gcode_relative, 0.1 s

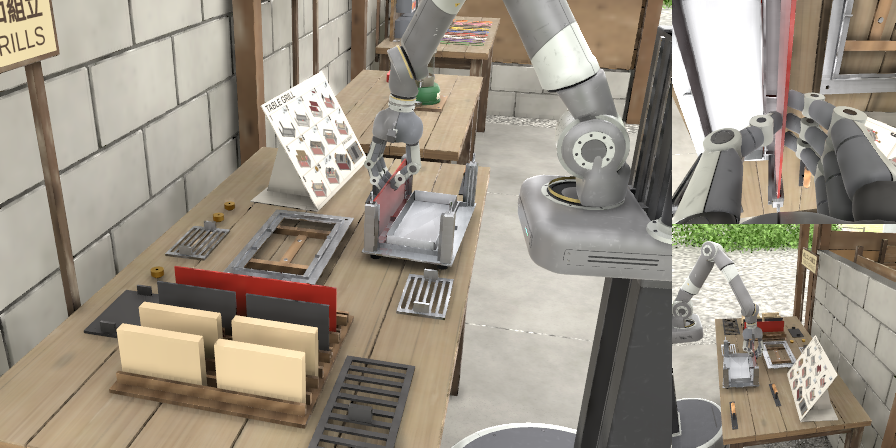R 429 -295 130, 10 -2 -99, 98 -18 11, 0, tips 0 -12 175, 30 9 177, 0 9 177, -30 8 178. Base. Camera 366 1271 724, 11 -90 -41, -99 -12 1

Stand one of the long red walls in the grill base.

M100 (thumb) 0.0 -15.0 7.0
M100 (index) 0.0 6.0 3.0
M100 (middle) 0.0 5.0 3.0
M100 (ring) 0.0 8.0 4.0
